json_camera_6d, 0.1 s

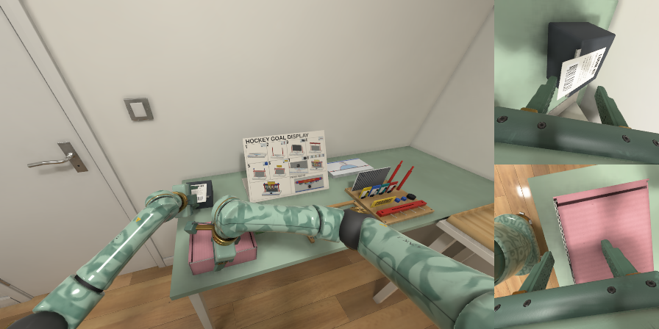R -94 267 500, -29 73 62, -24 -68 69, 74. L -211 130 669, 13 6 99, -11 -99 7, 60. Base. Camera 578, 0 -83 -55
{"right": {"position": [-0.094, 0.267, 0.500], "rotation": [-0.927, -0.050, -0.372, -0.241, -0.681, 0.691], "gripper": 0.074}, "left": {"position": [-0.211, 0.130, 0.669], "rotation": [-0.985, 0.119, 0.124, -0.111, -0.991, 0.073], "gripper": 0.060}, "base": [0.000, 0.000, 0.000]}

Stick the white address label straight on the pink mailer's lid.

{"right": {"position": [-0.093, 0.268, 0.501], "rotation": [-0.928, -0.050, -0.369, -0.240, -0.677, 0.696], "gripper": 0.074}, "left": {"position": [-0.212, 0.130, 0.670], "rotation": [-0.985, 0.120, 0.124, -0.111, -0.991, 0.073], "gripper": 0.060}, "base": [0.000, 0.000, 0.000]}
